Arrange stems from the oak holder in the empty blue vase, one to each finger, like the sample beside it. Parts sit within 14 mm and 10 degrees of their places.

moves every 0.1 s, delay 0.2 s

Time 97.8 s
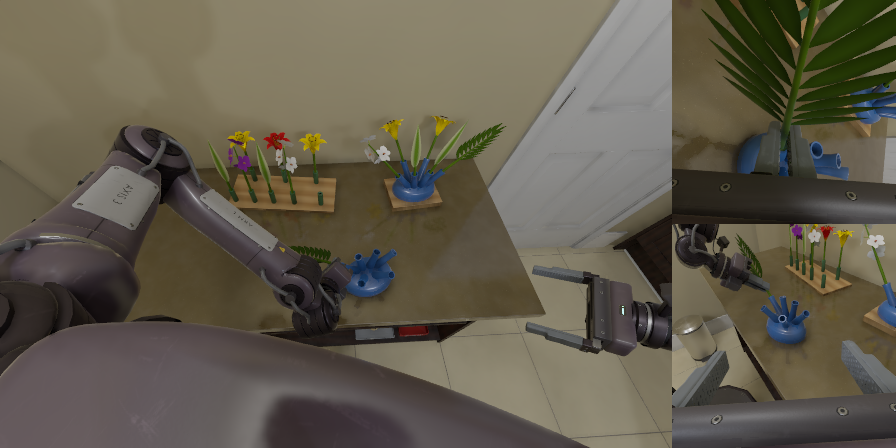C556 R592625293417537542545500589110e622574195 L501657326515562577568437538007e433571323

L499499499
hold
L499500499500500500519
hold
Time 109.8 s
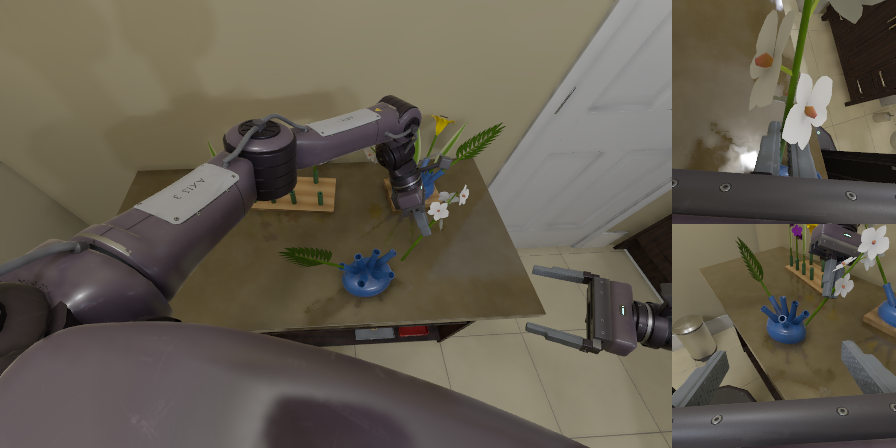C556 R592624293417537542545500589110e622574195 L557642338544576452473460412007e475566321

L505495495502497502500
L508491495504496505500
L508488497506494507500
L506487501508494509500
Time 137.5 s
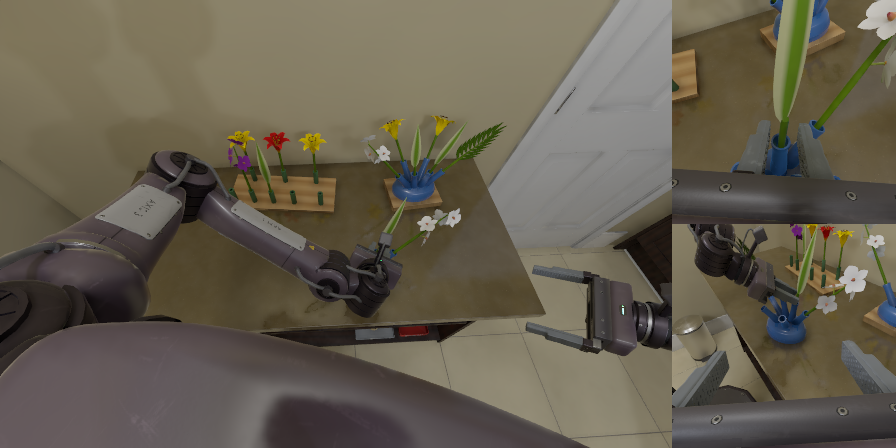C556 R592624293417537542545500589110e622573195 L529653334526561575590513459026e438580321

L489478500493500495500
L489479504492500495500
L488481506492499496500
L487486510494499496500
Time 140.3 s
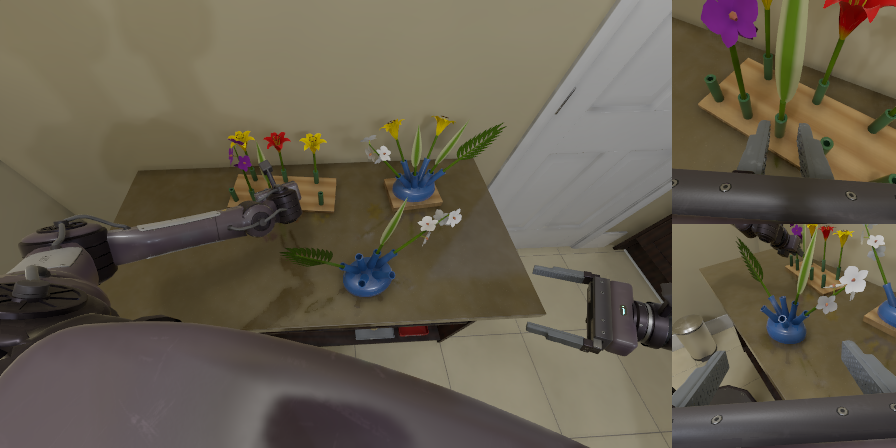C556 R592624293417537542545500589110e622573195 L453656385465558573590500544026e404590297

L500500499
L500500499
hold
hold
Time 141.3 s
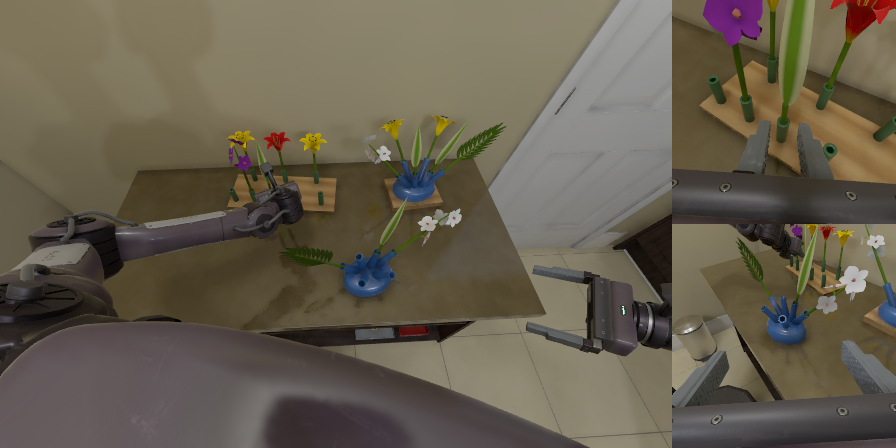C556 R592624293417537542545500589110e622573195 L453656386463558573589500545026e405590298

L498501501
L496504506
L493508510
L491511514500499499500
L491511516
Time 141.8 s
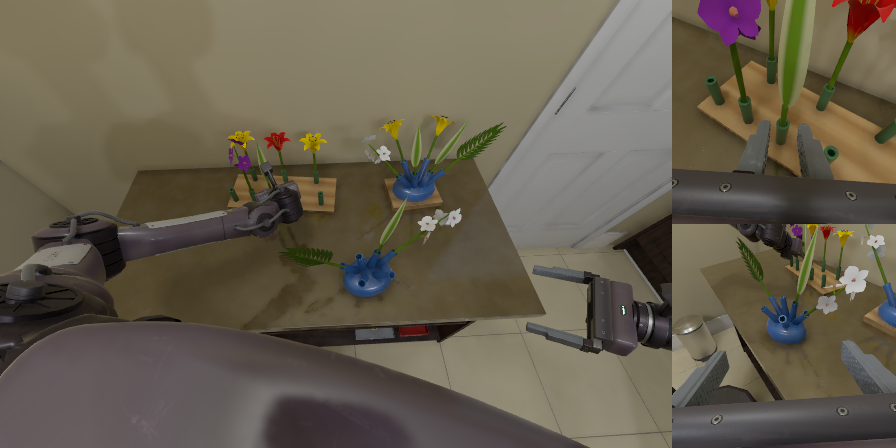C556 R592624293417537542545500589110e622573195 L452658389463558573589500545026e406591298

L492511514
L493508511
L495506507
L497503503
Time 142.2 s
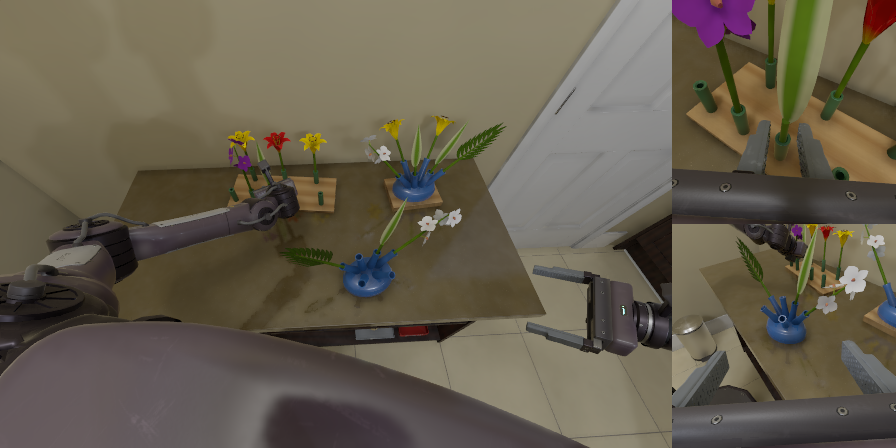C556 R592624293417537542545500589110e622573195 L449663394463558573589500546026e408593298

L498500501
hold
L499499499
L499500499501500500482
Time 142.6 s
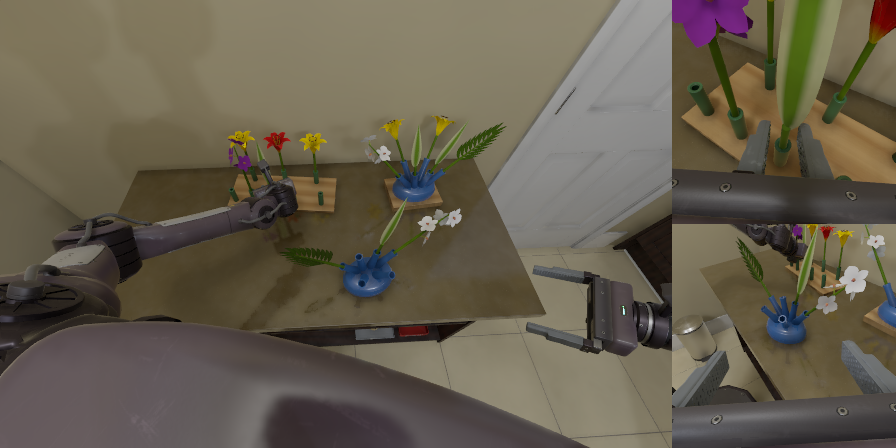C556 R592624293417537542545500589110e622573195 L448664396463558573589500546026e410594299

hold
hold
hold
hold
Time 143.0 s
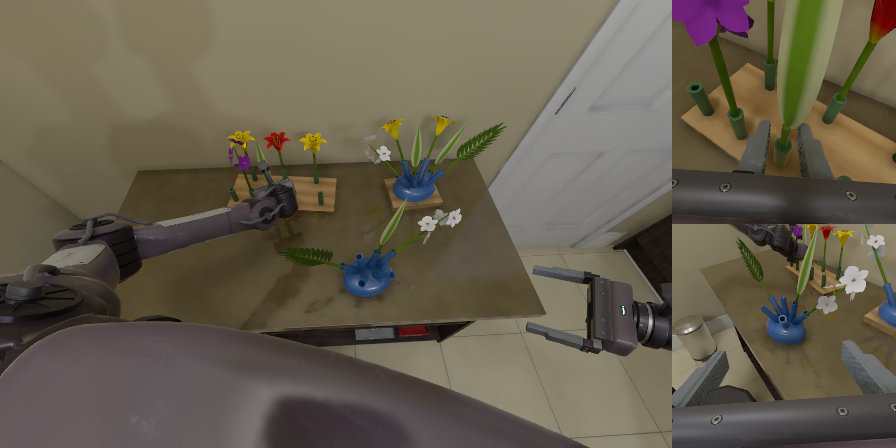C556 R592624293417537542545500589110e622573195 L448664396463557573589499546026e410593299

L499499499
hold
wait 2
L499493499
L499485499
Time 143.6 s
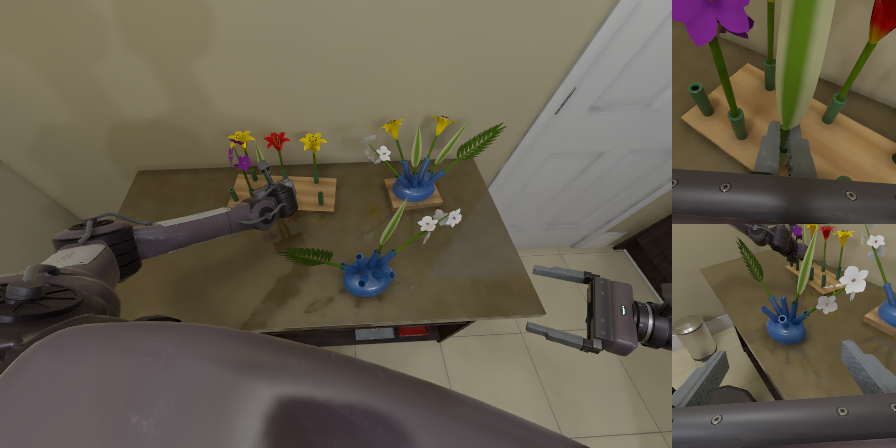C556 R592624293417537542545500589110e622573195 L448664396463557573589499546007e410593299

L499477499
L499471499
L499469499
L500470499500501500500
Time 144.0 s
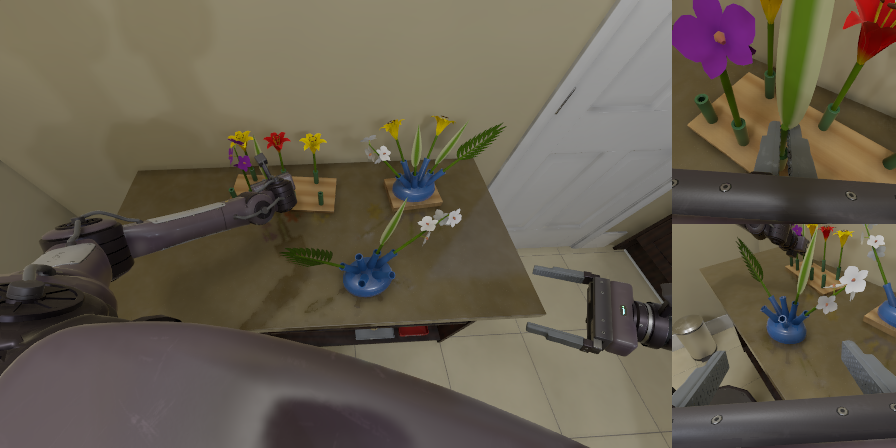C556 R592624293417537542545500589110e622573195 L448655396463557573589499546007e406591298

L502475498500506500500e490497493
L507480495501512500500e486493491
L510484492502516500500
L513487490503517499500
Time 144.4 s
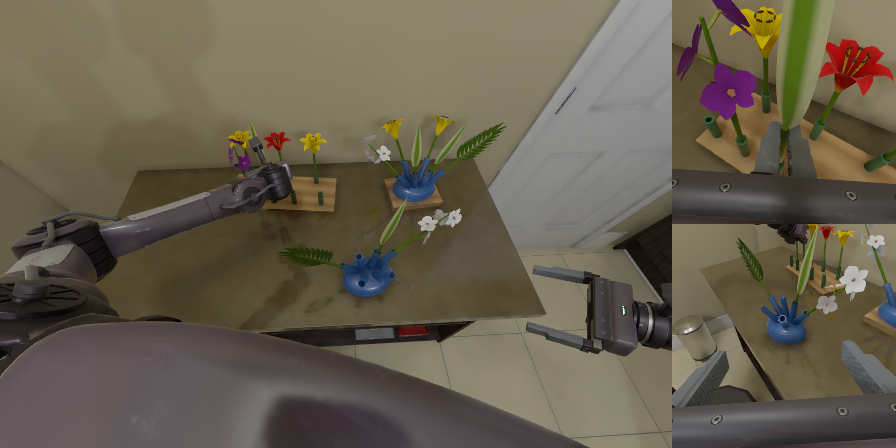C556 R592624293417537542545500589110e622573195 L449644395470557576593499537007e400588295

L515491488502518499500
L516492487502518499500
L516492487502518500500
L516493487502518500500
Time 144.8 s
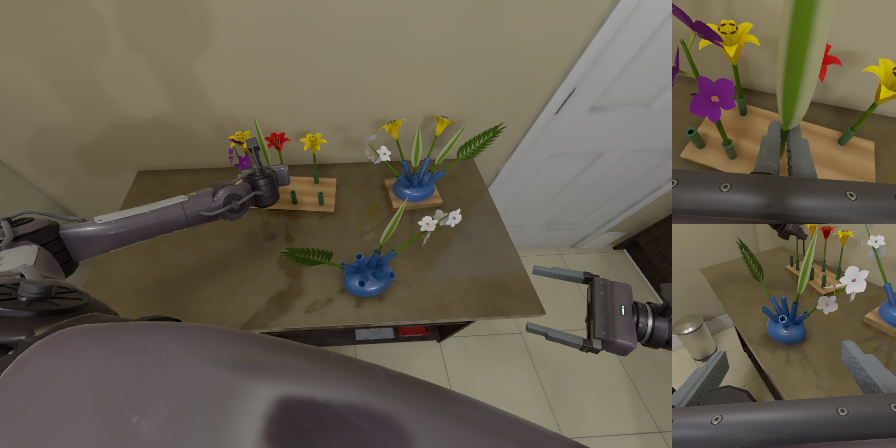C556 R592624293417537542545500589110e623573195 L456639391492554584599497511007e393581291

L516494486502518499500
L516495486502518499500
L516495485502519499500
L516495485502519499500
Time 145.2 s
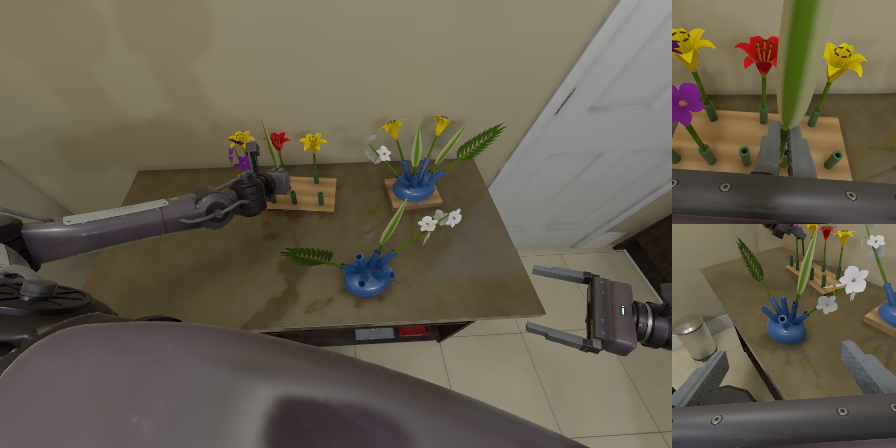C556 R592624293417537542545500589110e623573195 L464637385516552584599497483007e388574288

L516495485503518500500
L516496484503518500500
L516497484502518499500
L517497483502518499500
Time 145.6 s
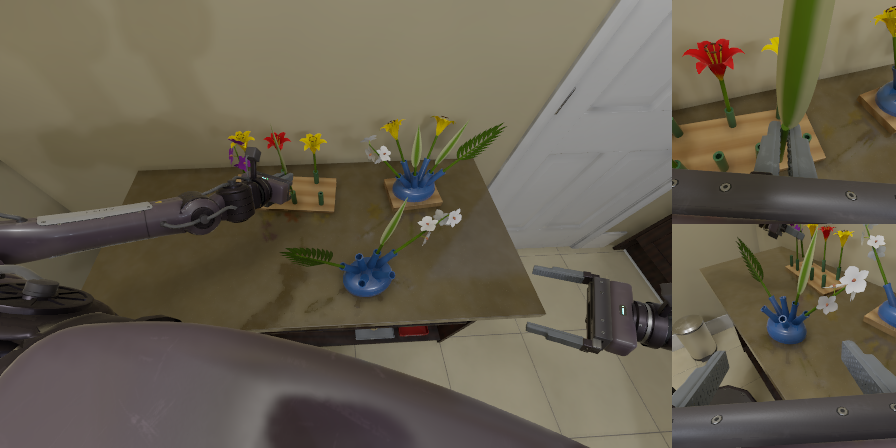C556 R592624293417537542545500589110e623573195 L471635378539549578590498456007e384569286

L516496483502518499500
L516496483502519499500
L515496484502518500500
L515497483502518500500
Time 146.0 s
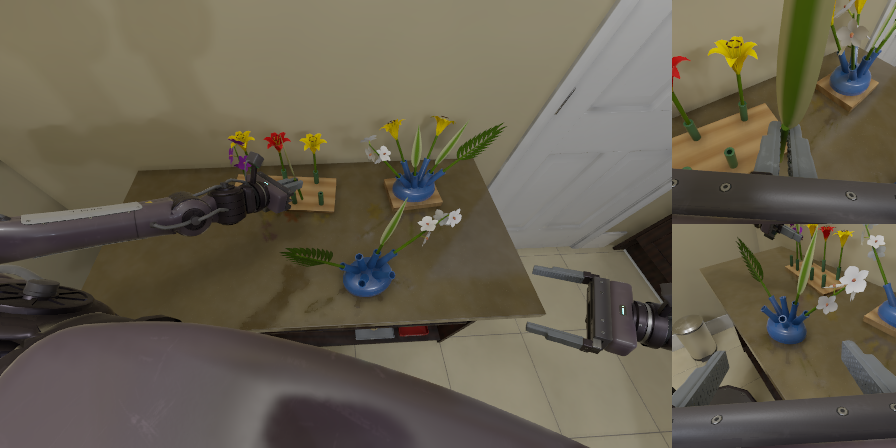C556 R592624293417537542545500589110e623573195 L479634371560546565574499433007e383566285

L516497483502518499500
L515497483502518499500
L515497482502518500500
L515497482502519500500
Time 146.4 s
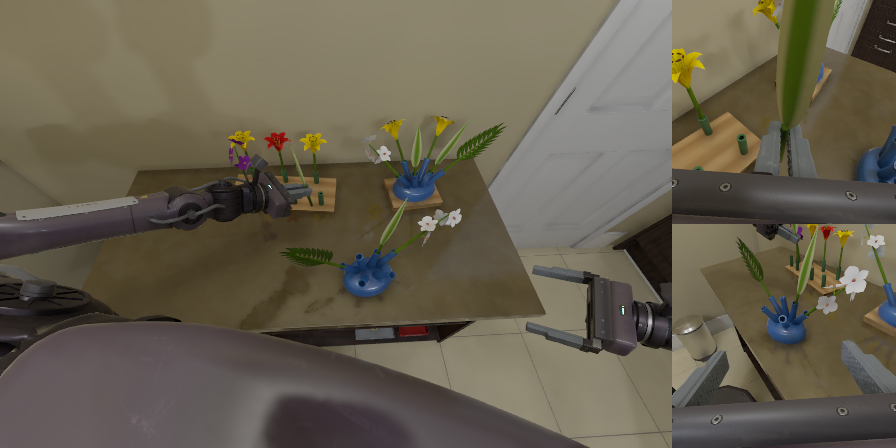C556 R592624293417537542545500589110e623573195 L486633364576544548553501415007e383566286

L515497482502519499500
L514498482502518499500
L514498481502518500500
L513498482502518500500
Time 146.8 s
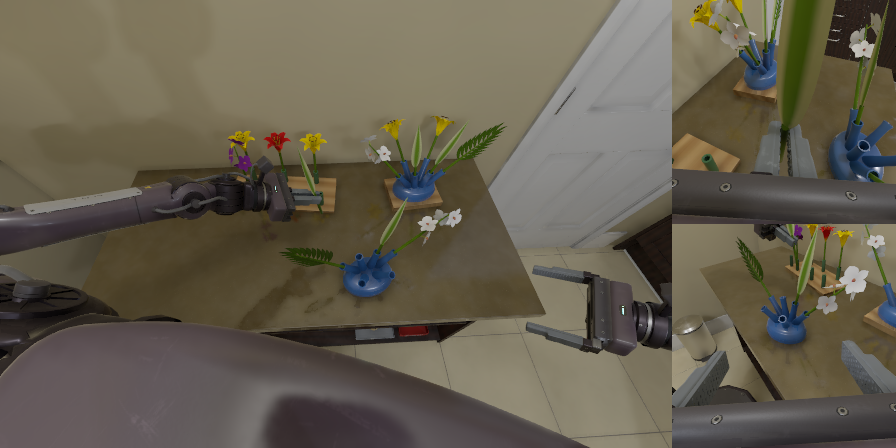C556 R592624293417537542545500589110e623573195 L493632356587542526527504404007e385568288

L513498482502518499500
L513498481502518499500
L513498481502518500500
L513499482502518500500
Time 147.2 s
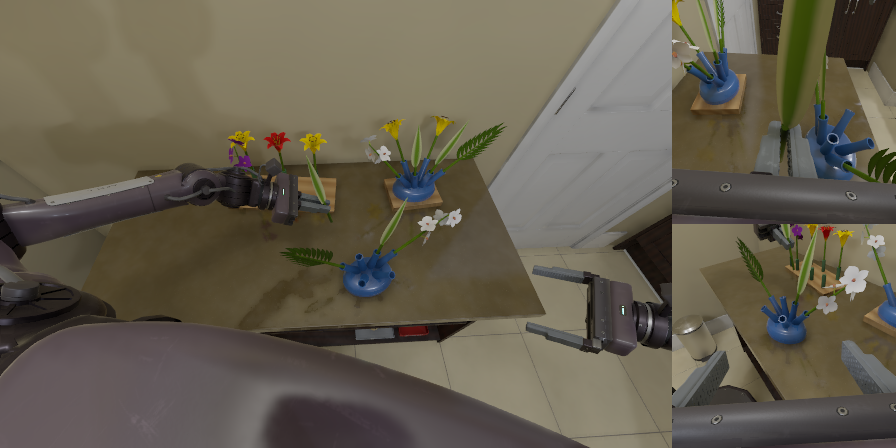C556 R592624293417537542545500589110e623573195 L498631350591541506504506400007e387570291

L512500482502518500500
L512499482502518500500
L512500482502519500500
L511501482502519499500
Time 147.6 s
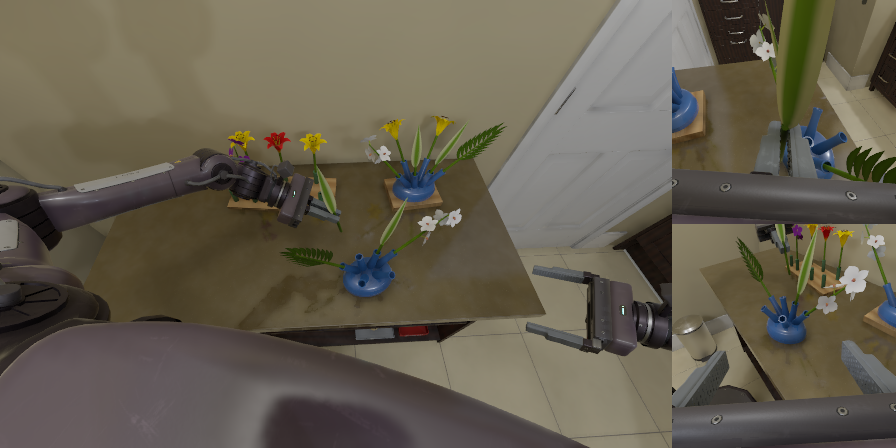C556 R592624293417537542545500589110e623573195 L504631341589541479473510404007e395573300

L511501483502518499500
L510503483502518500500
L510504484502517500500
L509505486502515500500e527492521
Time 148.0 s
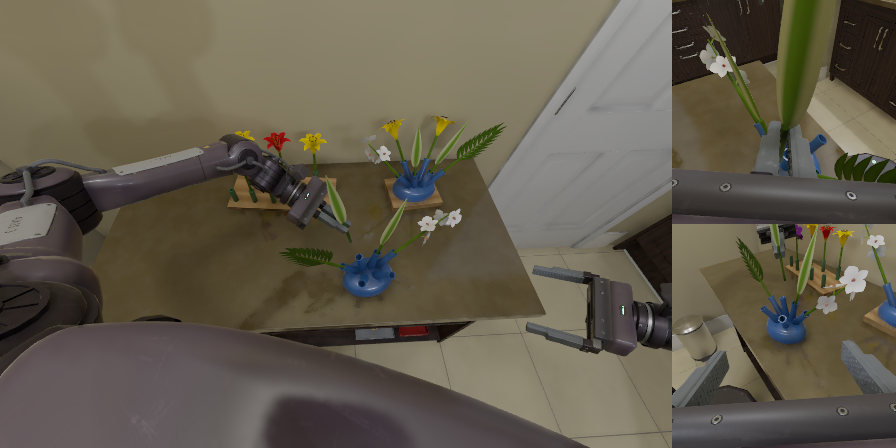C556 R592624293417537542545500589110e622573195 L510632333580541456447513416007e405573309

L505506490502512500500e524490520
L502506495501508500500e519491514
L500503497500504500500e511494507
hold
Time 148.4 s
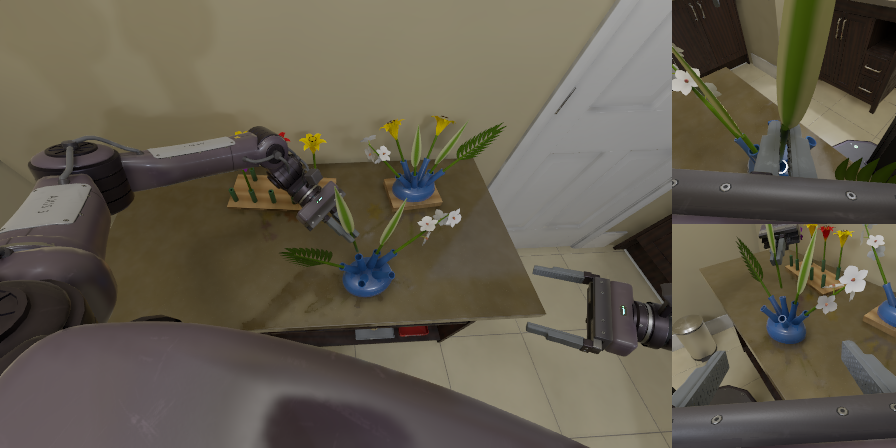C556 R592624293417537542545500589110e622573195 L512635329571542443433515427007e415570317

hold
hold
hold
hold
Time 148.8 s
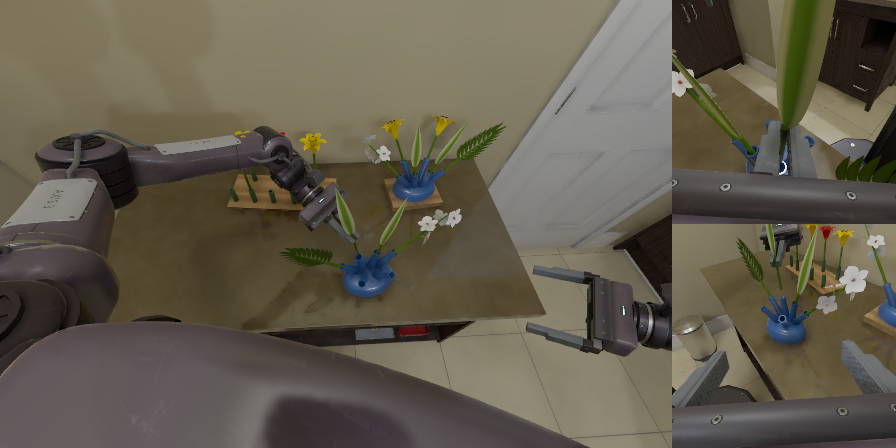C556 R592624293417537542545500589110e622573195 L513635329570542442432515428007e415569317

L500506500
L501512500501500500500
L502515499
L502514499
L502516499
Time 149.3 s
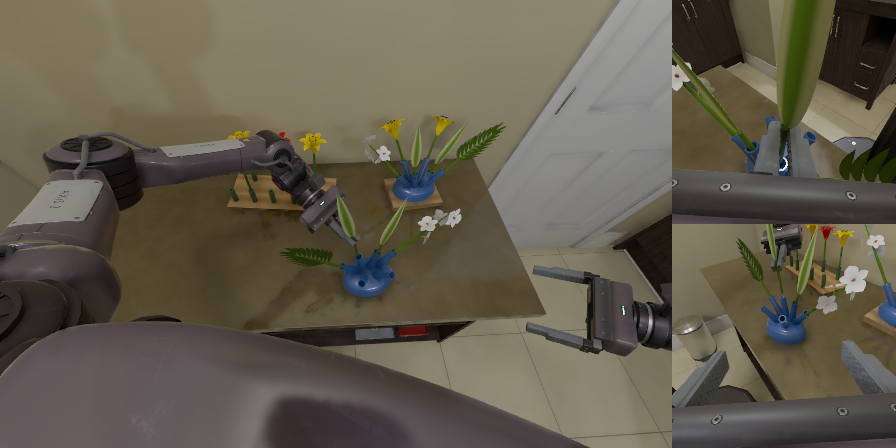C556 R592624293417537542545500589110e622573195 L513639329570543443432515428007e417570318

L503518498
L503521498
L504522499500500499500
L503520499500500498500
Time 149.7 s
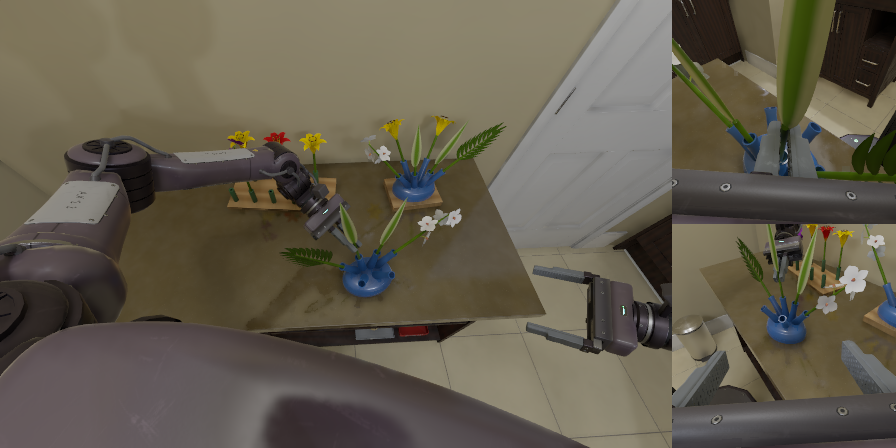C556 R592624293417537542545500589110e622573195 L515648329570542442432515428007e422573319

L502516499500500497500
L500509499
hold
hold
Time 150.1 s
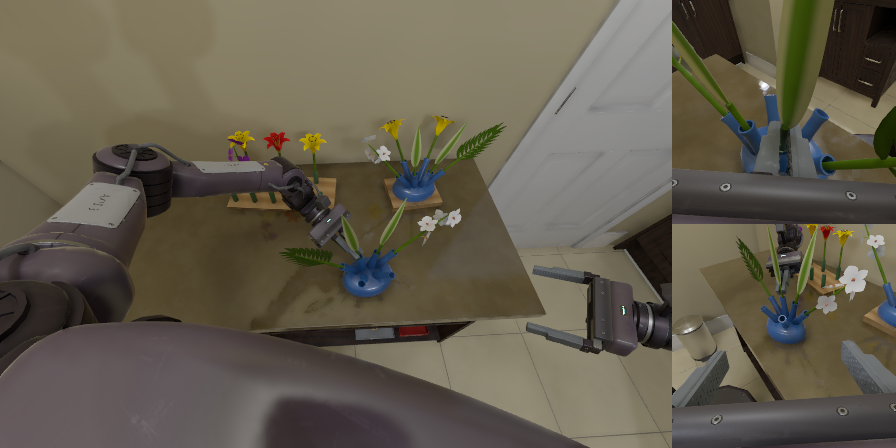C556 R592624293417537542545500589110e622573195 L516655329571540442432517428007e426575319

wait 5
L498499500500500500519
hold
L499500499
hold
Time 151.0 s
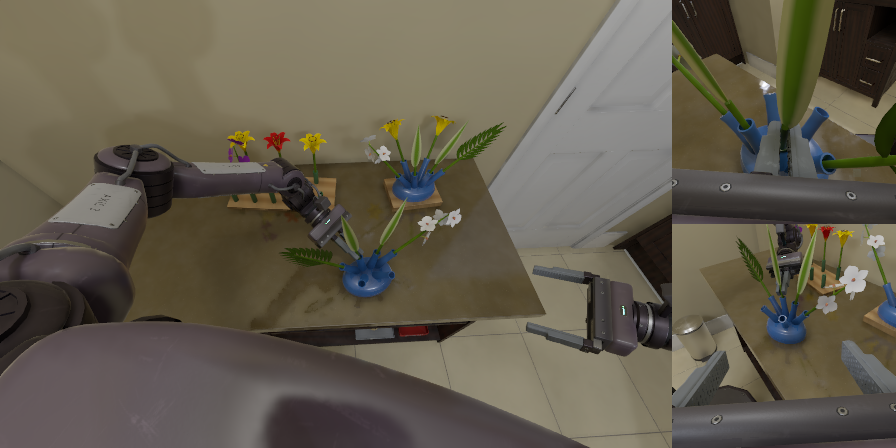C556 R592624293417537542545500589110e622573195 L516655329571540442432517428007e426575319

hold
hold
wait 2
L493496504
L487493509500499500500e496488503
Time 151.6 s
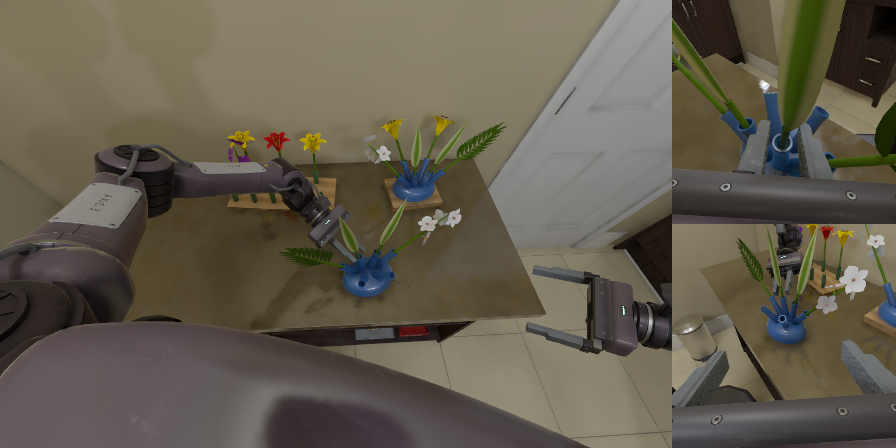C556 R592624293417537542545500589110e622573195 L516655329571540442432517428026e426575319

L484492516500495500500e490486502
L483495520499491501500e487492498
L485499523498487501500e486500494
L488501525498484501500
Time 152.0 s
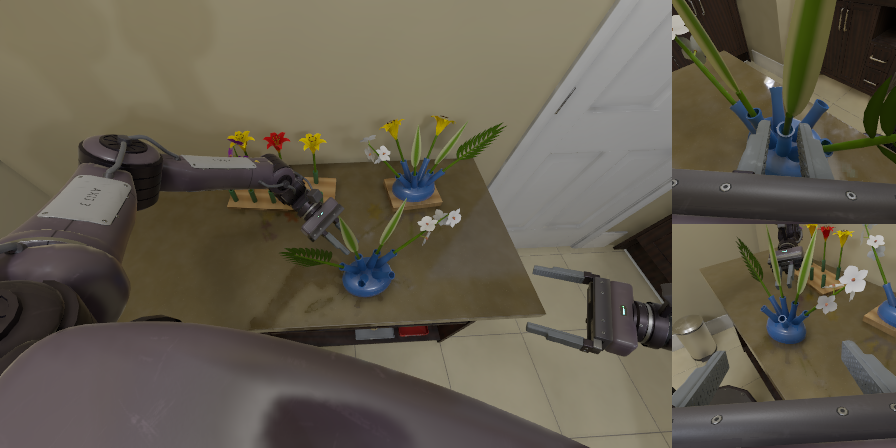C556 R592624293417537542545500589110e622573195 L510653336575541447437516424026e421571319

L490502526498483501500
L491502525498482501500
L491502525498482501500
L491501525498482501500
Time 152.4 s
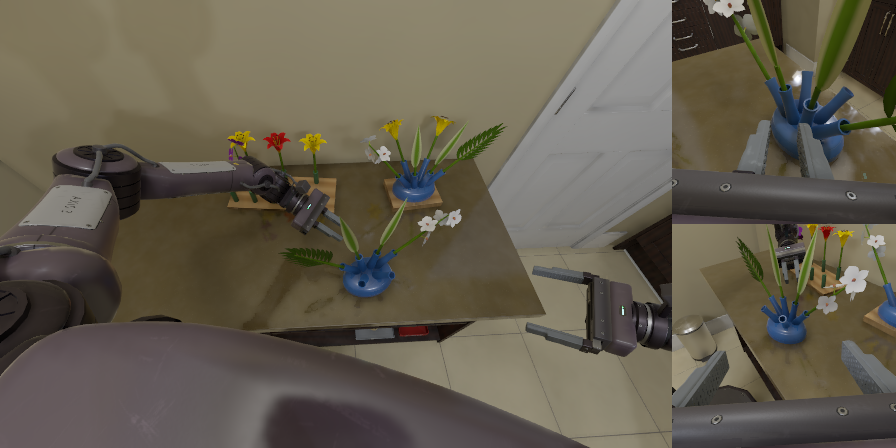C556 R592625293417537542545500589110e622573195 L506654347585541466459512410026e414574315

L491500524498482501500
L492500523498482501500
L492499523498482501500
L491499523498483501500
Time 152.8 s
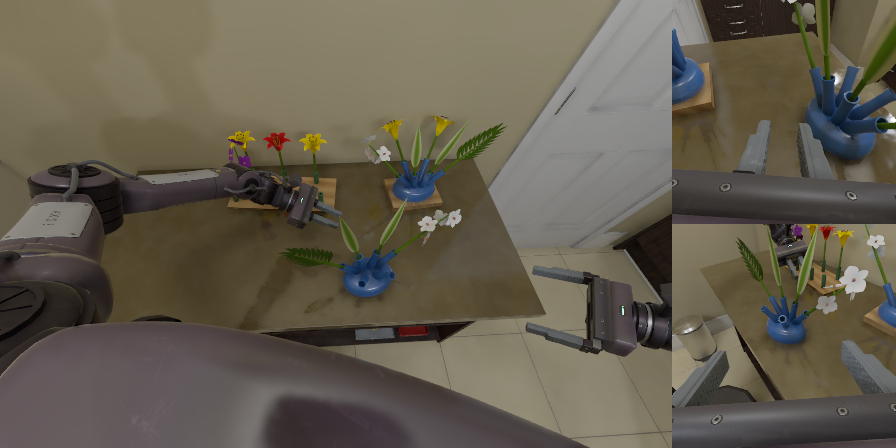C556 R592625293417537542545500589110e622573195 L503654359590542489484508402026e408577309

L491499523498483501500
L492499522498482501500
L492498521498482501500
L491498520498482501500
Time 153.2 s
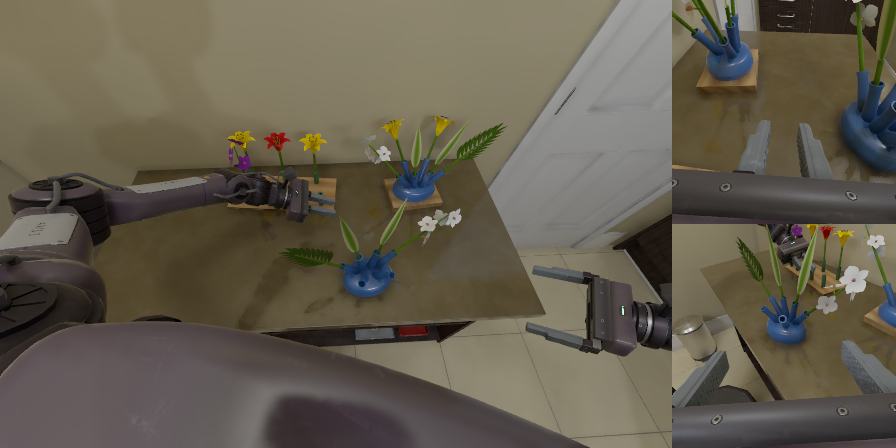C556 R592625293417537542545500589110e622573195 L499654369589543512511505401026e403579305

L491498520499482501500
L492498519499482501500
L491498519498482501500
L491498518498483501500
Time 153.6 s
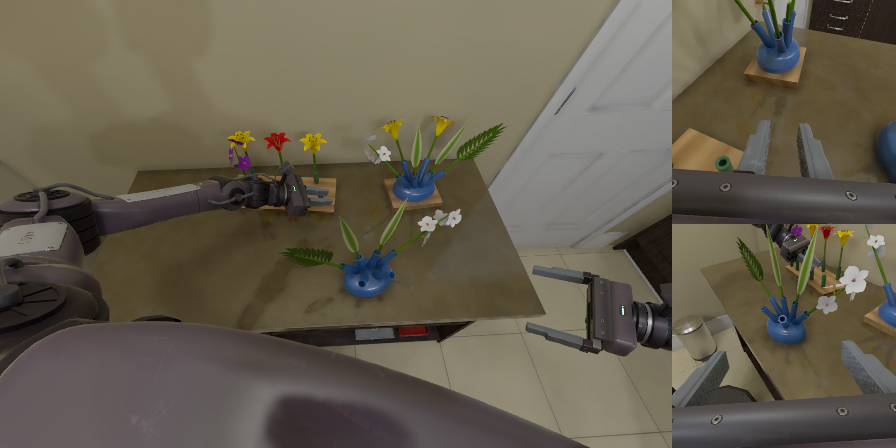C556 R592625293417537542545500589110e623573195 L496654378583545532534503406026e401580302

L492499517498483501500
L492498517498482501500
L492499516498482501500
L492499516499483501500
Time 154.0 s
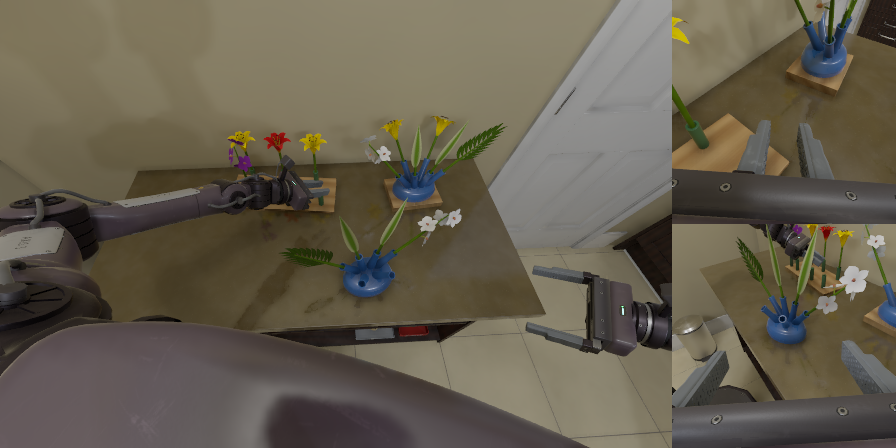C556 R592625293417537542545500589110e623573195 L492653387570548553561500421026e400581300

L492499515498483501500
L492499514498482501500
L492500514498482501500
L493500513498482501500
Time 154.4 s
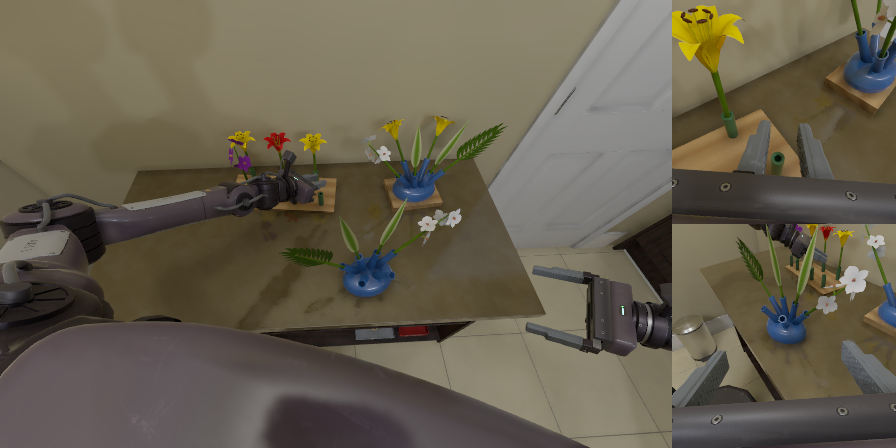C556 R592625293417537542545500589110e622573195 L489653394552551568580499440026e402584300

L493500513498482501500
L493501513498483501500
L493501513498483501500
L493501513499482501500
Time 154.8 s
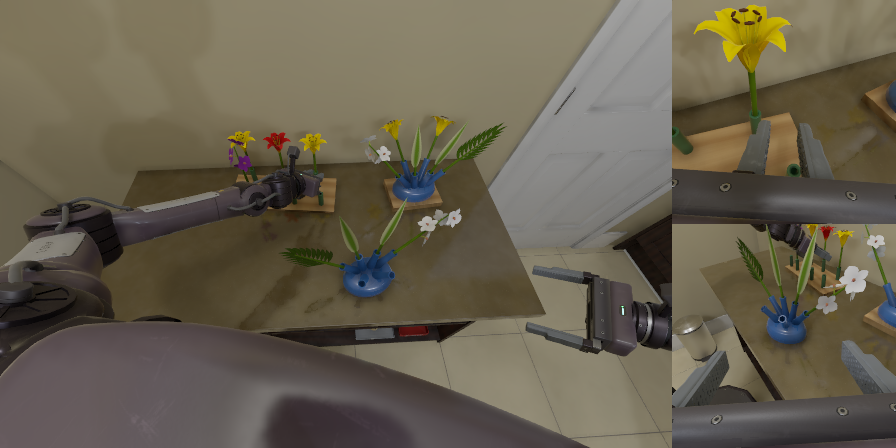C556 R592625293417537542545500589110e622573195 L486654400532554578593499463026e407587302

L494503511499483501500
L494503510498485501500
L496502507498489501500
L497502504499493501500
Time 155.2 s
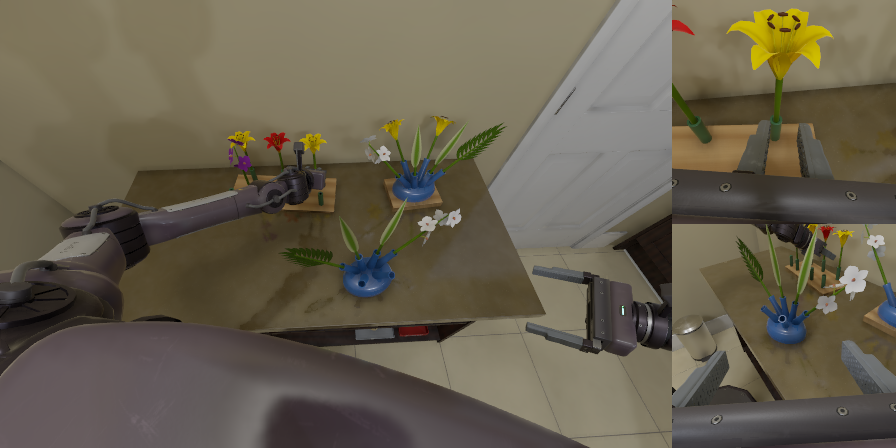C556 R592625293417537542545500589110e622573195 L483655406510556582599499488026e414592304

L498502502500496500500
hold
hold
hold
